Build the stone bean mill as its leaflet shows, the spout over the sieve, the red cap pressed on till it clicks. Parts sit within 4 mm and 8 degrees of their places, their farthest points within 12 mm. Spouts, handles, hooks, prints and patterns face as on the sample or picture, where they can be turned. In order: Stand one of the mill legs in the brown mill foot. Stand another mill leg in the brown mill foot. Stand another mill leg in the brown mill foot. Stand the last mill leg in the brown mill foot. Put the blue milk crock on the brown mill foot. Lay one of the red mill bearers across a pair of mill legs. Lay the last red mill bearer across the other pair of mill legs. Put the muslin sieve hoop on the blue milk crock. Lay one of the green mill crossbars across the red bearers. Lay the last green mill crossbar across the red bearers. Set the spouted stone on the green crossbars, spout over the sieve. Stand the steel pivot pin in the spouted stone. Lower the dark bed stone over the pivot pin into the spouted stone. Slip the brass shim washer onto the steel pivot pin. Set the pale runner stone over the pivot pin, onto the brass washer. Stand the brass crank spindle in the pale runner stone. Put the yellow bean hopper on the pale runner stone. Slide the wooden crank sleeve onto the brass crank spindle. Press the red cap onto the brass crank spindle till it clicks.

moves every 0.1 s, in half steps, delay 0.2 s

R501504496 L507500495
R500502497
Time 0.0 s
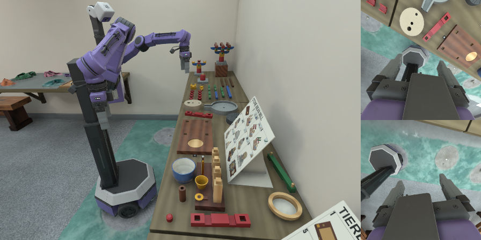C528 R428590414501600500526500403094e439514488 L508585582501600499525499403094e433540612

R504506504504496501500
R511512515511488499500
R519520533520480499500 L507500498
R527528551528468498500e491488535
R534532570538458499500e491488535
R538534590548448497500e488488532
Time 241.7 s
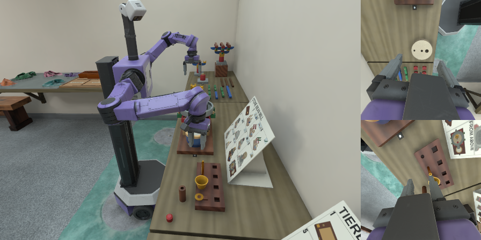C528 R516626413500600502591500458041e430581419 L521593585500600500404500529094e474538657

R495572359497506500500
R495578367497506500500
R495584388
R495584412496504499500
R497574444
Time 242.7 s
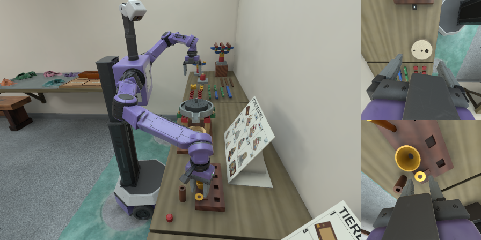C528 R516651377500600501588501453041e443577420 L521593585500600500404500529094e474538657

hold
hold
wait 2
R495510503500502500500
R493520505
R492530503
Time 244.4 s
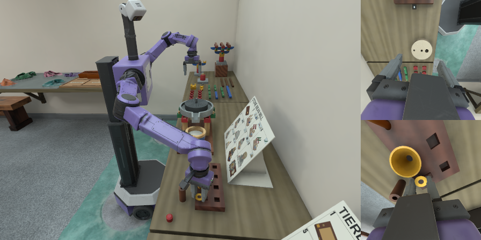C528 R516657377500600500588500452031e444578420 L521593585500600500404500529094e474538657

R496502502
R496494502
R496482502
R495464503
R495448506
R495434520500502500500
R498424538501506501500
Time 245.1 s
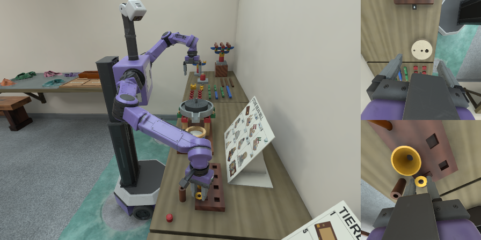C528 R516655377500600500588500452031e443578420 L521593585500600500404500529094e474538657

R501416565501510501500
R502412591501512501500
R502414612500514500500
R501416625500516500500
R502422630501518501500
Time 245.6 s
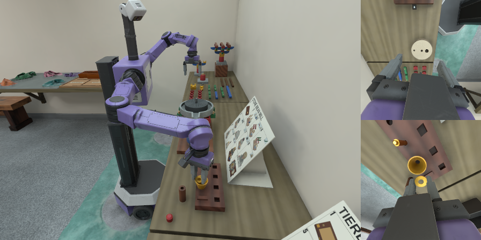C528 R516640387500600500585500448031e436579419 L521593585500600500404500529094e474538657

R502426633501518501500
R503430637501518501500
R502434639501518501500
R504436640501518501500
R502438642501518501500
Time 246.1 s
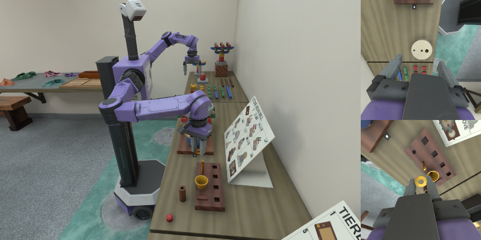C528 R517625411500600499579499438031e431581419 L521593585500600500404500529094e474538657

R504440643501520501500
R504442643501520501500
R504444643503520500500
R502444644503518500500
R501446646503518500500
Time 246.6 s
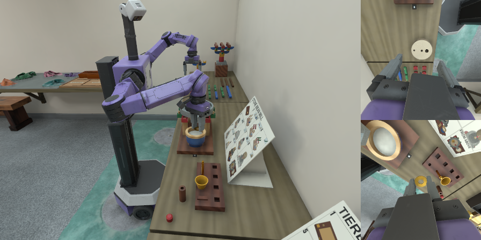C528 R519613437500600499570499429031e435578419 L521593585500600500404500529094e474538657

R503448647501520501500
R503450647501520501500
R503452647503520503500e604442534
R503454647501520501500e603438541
R503456647503520500500e603436549
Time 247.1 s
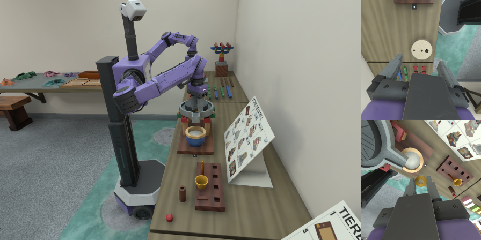C528 R520603464500600499561499421031e447570420 L521593585500600500404500529094e474538657

R503460650503520500500e602430559
R503462650503520500500e602430569
R503470653501520501500e602434578
R504480648501520501500
R503500632503518500500
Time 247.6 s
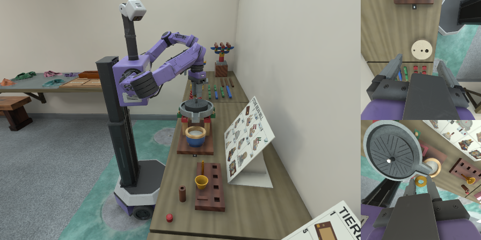C528 R522595492500600499550499413031e464558428 L521593585500600500404500529094e474538657

R502520609503514500500
R500534572
R497538543
R497532519
R496524507
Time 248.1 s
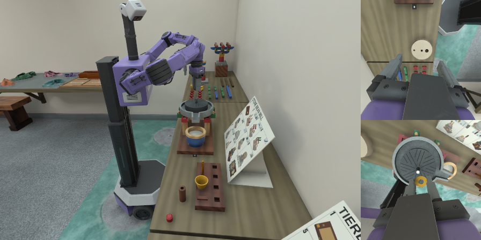C528 R523596513500600500541500409031e477549441 L521593585500600500404500529094e474538657

R497514503500502500500
hold
hold
hold
hold
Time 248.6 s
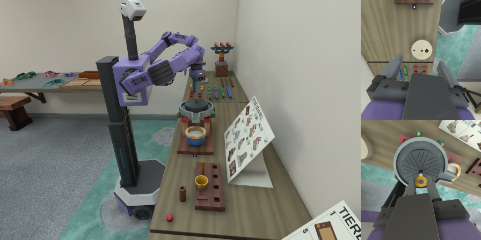C528 R523599515500600500540500409031e479550442 L521593585500600500404500529094e474538657

R496510499
R496518499e514518505
R496530499
R497538500
R497540500
R497542500
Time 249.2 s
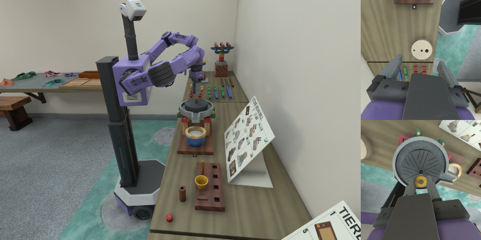C528 R523602515500600500540500408031e479551441 L521593585500600500404500529094e474538657

R497536500
R497534500
R496536499
R496540499
R496542499
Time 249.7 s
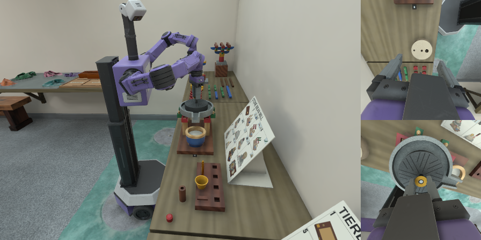C528 R523609515500600500540500408031e480555441 L521593585500600500404500529094e474538657

R497540500e514524505
R497530500e514524505
R497522500
hold
hold
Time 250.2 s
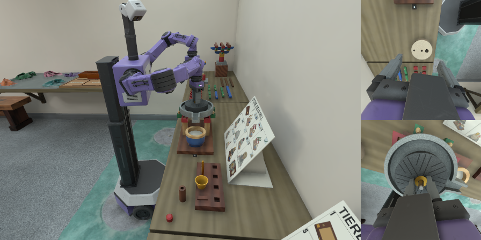C528 R523616515500600500540500408031e481558440 L521593585500600500404500529094e474538657

hold
hold
R497504500500500500511 L496502504500496500500
L493502510500490500500
L490514520500482500500
L487526529500472500500
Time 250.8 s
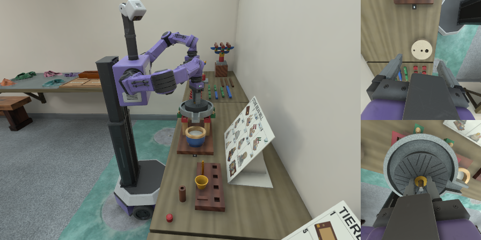C528 R523617515500600500540500408033e481559440 L521593585500600500404500528094e474538657

L484546539500462500500
R497502497 L481560548500456500500e486532536
R497494497 L478572555497452500500
R496480499 L478580558497450500500
R497458500 L475584558497448500500
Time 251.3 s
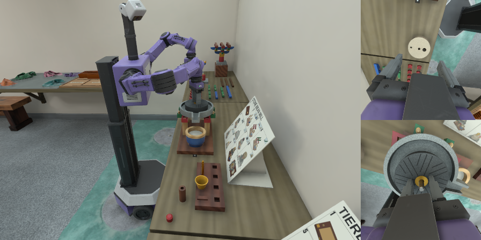C528 R523617515500600500540500408042e481559440 L519598591500600500401500511094e470539662

R497438503500498500500 L475586558500448500500
R499432513500490500500 L475588558500448500500
R501438525500482500540 L476590559499448499500
R504460544500468500540 L476594559499448499500e478552537
R507482558500458500540e547498553 L476598559499448499500e478556534
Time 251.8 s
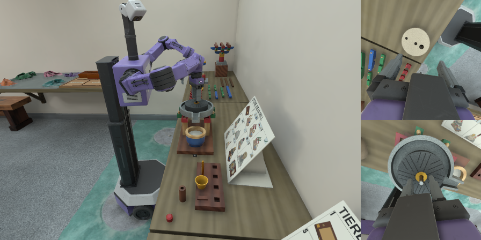C528 R523609515500600500541500409042e480555441 L515614602500600498403500477094e464547671

R507504568500452500500e554512556 L476602559499448499500
R507518573500448500500e556522558 L478604555499450499500
R507524573501448499500e556526563 L483602543500460500500
R507528573501446499500 L486598531500474500500
R507530573501446499500 L491582516500486500500
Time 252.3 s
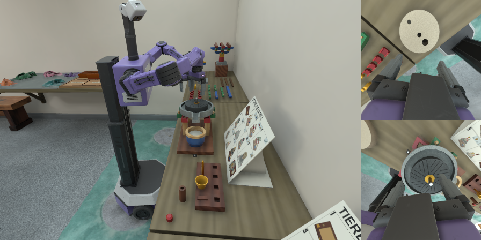C528 R524605525500600500563500422094e487553449 L511633613502600498416500445094e457557679

R508534572501446499500 L493564507
R507536573503448500500 L495542503
R508536575503448500500e542544567 L496526502
R508538575503448500500e539548567
R507540573501446499500e536552570 L497506500
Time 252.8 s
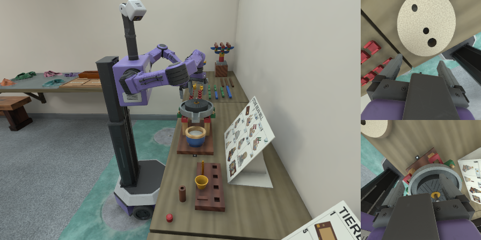C528 R526611539500600500586500449094e495557460 L510648617502600498423500436094e458562680

R507540573503446497500e532548572
R507542573501448499500e528550571
R507542573501448499500e526552576
R508544575503448500500
R507546573503448500500
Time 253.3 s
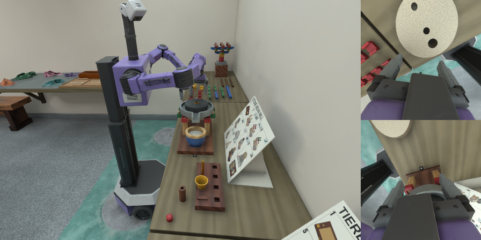C528 R529618553500600501598500482094e502565472 L510649617502600498423500436094e458563680

R507546573503448500500
R507548573503446497500
R507550573501446499500e503556578
R507552573501446499500e499556579
R508554572503448500500e495560581
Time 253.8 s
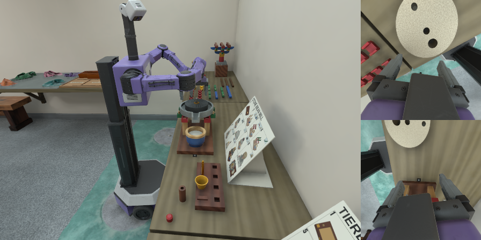C528 R531626568499600502599501516094e505573486 L510649617502600498423500436094e458563680

R508560572503448500500e489560584
R508564569503450500500
R505568561501454499500
R504568549501462499500
R502562534
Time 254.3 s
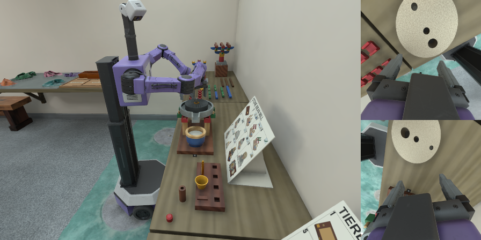C528 R533637582498600503587501549094e504583501 L510649617502600498423500436094e458563680

R501552517501486499500
R500536506
R497522500
R499512499
hold
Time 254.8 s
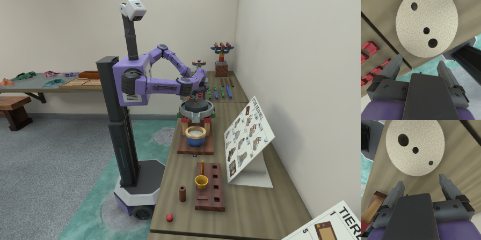C528 R534648589497600502577501564094e502589509 L510649617502600498423500436094e458563680

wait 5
R497500497
hold
hold
hold
R494510500e493514510 L499512499
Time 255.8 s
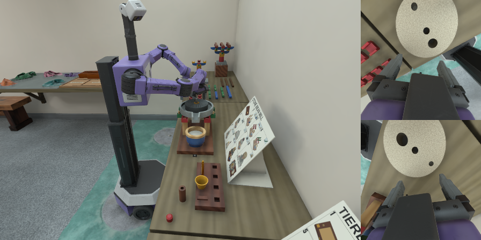C528 R534649589498600503577500564094e502590509 L510649617502600497423500436094e458563680

R493520502e492520512 L500522497
R493536502e489528515 L500538497
R493548502 L500548497
R494550500 L499550499
R494546500 L497548500
R497534500 L497536500
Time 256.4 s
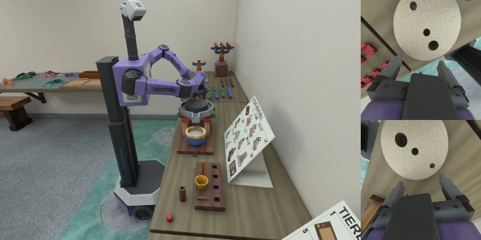C528 R533653589498600503577500564094e501592509 L510653616502600498423500436094e460564679

R497524500 L497524500
R494514500 L499512499
R492506503 L501506496
R489502506 L504502493
R486498509501500501500 L505500491499500499500
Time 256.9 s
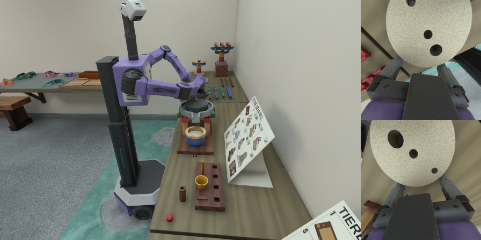C528 R533660589497600503577500564094e500595510 L511660616502600498423500436094e463565677

R484498512504500504500 L507498490497500497500
R481498515 L507496490
R477498517506500505500 L509496487496498496500
R474496520507500507500 L511494485
R473496521 Le514508494
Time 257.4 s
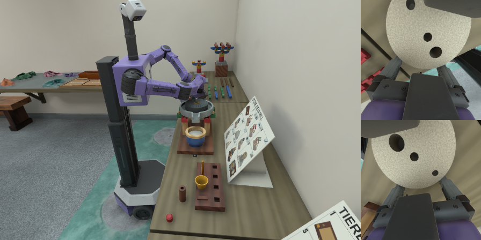C528 R532660590497600503577500564094e500595511 L511660615502600497423500436094e464565677

hold
hold
hold
hold
R472496523 L512494484493498493500
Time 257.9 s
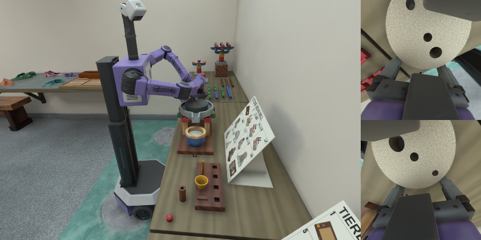C528 R532660590497600503577500564094e500595511 L511660615501600498423500436094e465565677

R472492523510500507500e493516510 L513490482
R470482524 L513480482
R470468524 L513466482
R470444524 L513442482491498492500
R470420524 L510418482
R467402522 L509402481
R467396519e509462502 L509396478492498491500
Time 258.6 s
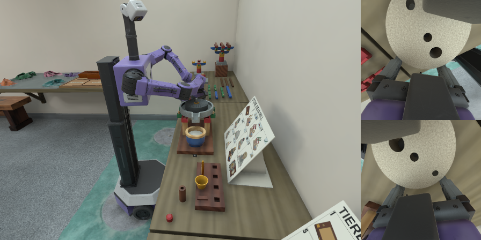C528 R533659590497600502577501563094e500595510 L512659616500600499423500436094e464565677

R468396509510504507500e509464492 L511396472492504491500
R467396498512510508500e512466478 L514398464491508492500
R463400478512518508500e516460461 L517402451491516492500
R461404463512524508500e515460438 L518404438491522492500
R459410447510530507500e515462433 L520410427491528492500
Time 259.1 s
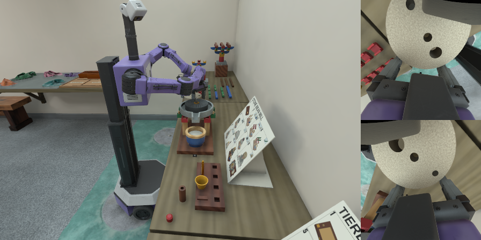C528 R532643589498600502578501562094e502587508 L512643615501600499422500437094e460560678

R458416439510534507500 L522416418491532492500
R460422434510536507500 L524422414490534493500
R461426433510538507500 L523426411490536493500
R461430433509540505500e497464417 L523428408488536495500e554470446
R459430431510540504500e491466417 L522430404488538495500e555476445
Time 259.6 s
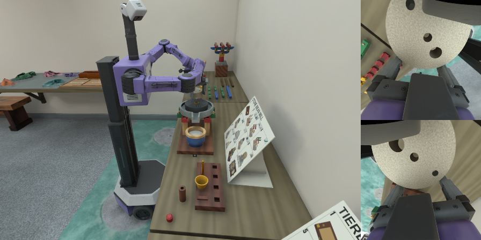C528 R530628576498600502589501546094e505578493 L514628605500600499412500453094e465551673

R462434431510540504500e487468419 L520434403488538495500e555480442
R462436431510540504500e483468420 L520436400488538495500e553482440
R465438434510542501500e479468422 L518438398488538495500e553484438
R465438434510542501500e474470424 L517438397487538496500
R467440435510542501500e472472426 L515440396489540498500
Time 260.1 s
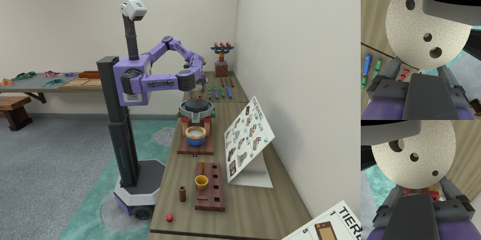C528 R526618559498600502598501521094e503569477 L519618591499600498403499478094e473545663

R468442437510542501500 L514442394487540499500
R472444438510542498500 L512444393487540499500
R474446439510542498500 L511446392487540499500
R475448440510542498500 L508448389487538499500
R475450440510542498500e458486439 L507450388487540502500e546508418
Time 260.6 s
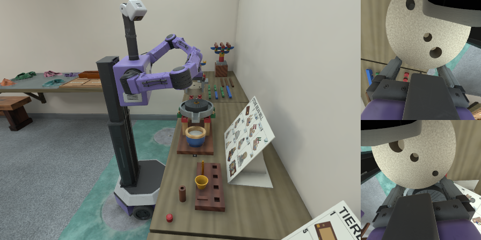C528 R522609544499600502600501494094e497561462 L523610576499600498400499505094e481542651

R478450440510542495500e457490440 L505452386487540502500e543512415
R480452442510544495500e457492443 L502454384487540502500e542516414
R483454441508544494500e454492446 L501456382486540504500e537518410
R483456441508544494500 L498456383486542504500e536520406
R484458443508544494500 L496458381488542505500
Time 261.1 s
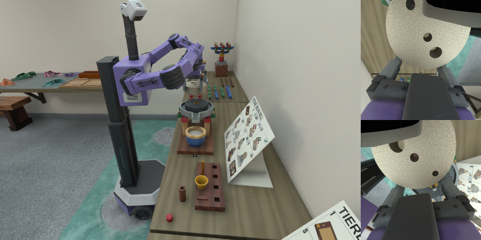C528 R518602529499600502595501469094e488557449 L528603560498600499405499530094e488540636

R486460444509544492500 L493462381488542505500
R487464443509544492500 L492466380488542505500
R488468444508544491500 L489470380486542506500
R490476445508542491500 L486480383488542508500
R493486451507540490500 L484490389488538508500e512546393
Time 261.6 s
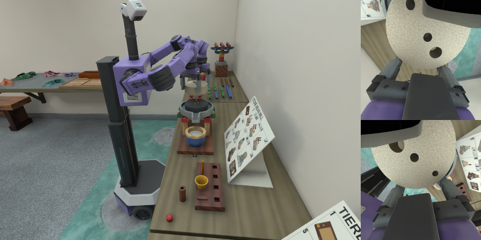C528 R514597515500600501583501444094e477554438 L532597543498600499416499555094e493542619

R498500463507532490500 L481504408488530508500
R500510479505522491500 L475514429489522509500
R505510494 L470514452
R506504505 L469508469
R508496509507504490500
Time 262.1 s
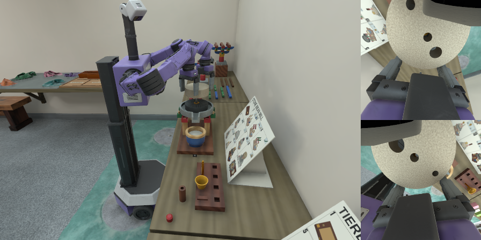C528 R512597504501600501569500427094e468556431 L535598527498600498431500572094e494547603

R506492511 L465494479
hold
hold
hold
hold
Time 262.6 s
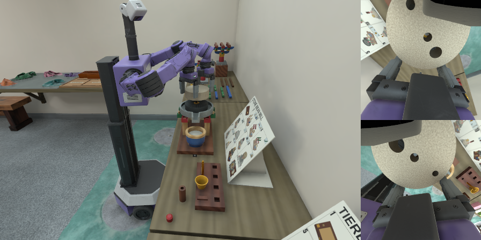C528 R511600503501600501567500426094e467558430 L536600525498600498432500573094e495549601

R504490514505504491500 L465494482489504509500
R501496514e513510504 L462500482
R499502513 L461506484
R502506513507504490500 L464510484
R505508512 L467512483
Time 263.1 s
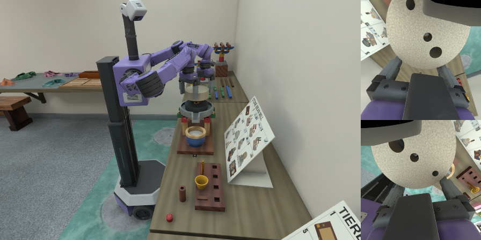C528 R511601504501600501567500426094e467558430 L535601525498600498432500574094e495549601

R506510511 L468514482
R508514509 L468516482
R508518509 L466520481
R508518509 L468520482
R508516509 L468518482
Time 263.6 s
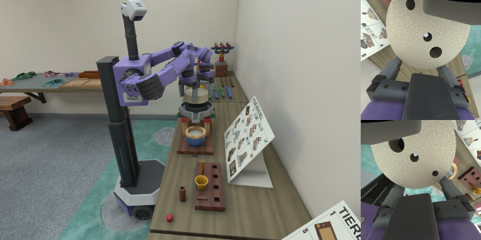C528 R510605504501600501567500425094e468560430 L535606526497600498433500574094e496550603

R508508509 L468512482
R508502509 L468506482
R508496509 L468500482
R508494509 L468496482
R508492509505504491500 L468494482
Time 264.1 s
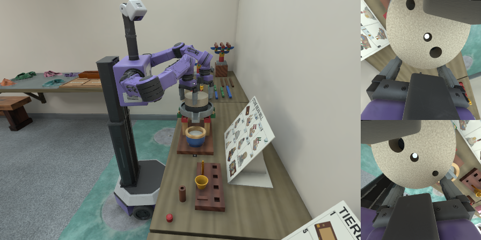C528 R510610504501600501567500425094e467562429 L535610526497600498433500574094e496552603

L468496482
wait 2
R506492508 L474496484493502507500
R505492507505502494500 L477496487495504506500
R502492504504502496500 L482496490496504504500
R500494503 L487496494497502503500
R499494499 L494496497499502501500
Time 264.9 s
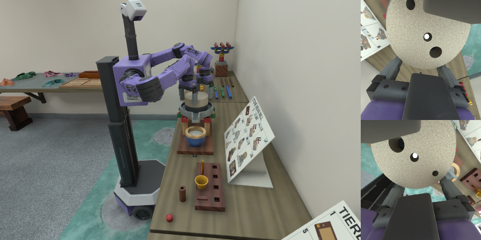C528 R510610504501600501566500425094e467562429 L535611526497600498433500574094e496553603

R496494496503500497500 L499496501500502500500
R493494493 L502496504
R490494491 L505494507
R490490493 L505488507e504516496
R493480496 L503480505
R497458497 L500460506
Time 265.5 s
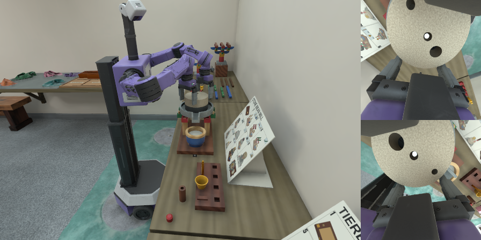C528 R510610503502600502566500425094e466563428 L535610526498600498434500575094e496552602

R502440491500500500460 L499440510
R518438468500504500460e500488503 L506426535
R538446437500506500460e491502495 L518424564
R554468406500510500472 L529434596501500499500
R562488386499510501500 L536446618
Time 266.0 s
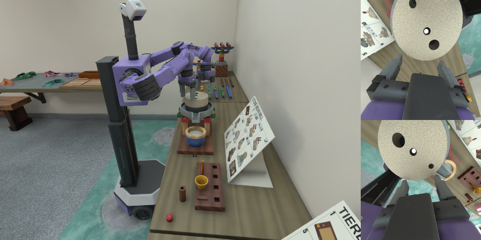C528 R510602501502600502566500425055e465560428 L536602527497600498434500575094e495550603

R561506372499512501500 L541460631e499498585
R556518365497514500500 L540466638501500499500e500504584
R549526361497514500500 L543474641503500497500e499512579
R540532359497514500500 L543480643e497514575
R530538358499514501500 L545488642504500498500e494514567
